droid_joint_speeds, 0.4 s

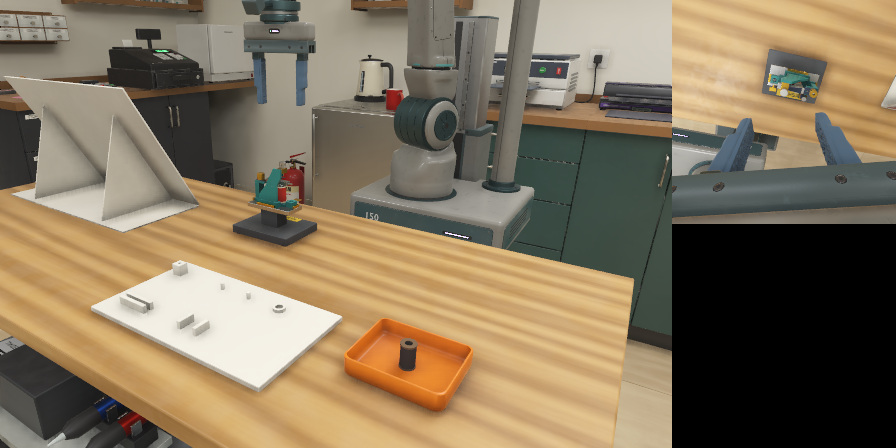R joints 23 -1 3 111 0 70 142, 411 -128 256, 0 0 -100, 30 -95 0, 60. Torso joints 452. Base. Camera 1090 413 353, -79 -50 -36, -54 84 1

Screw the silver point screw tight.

done
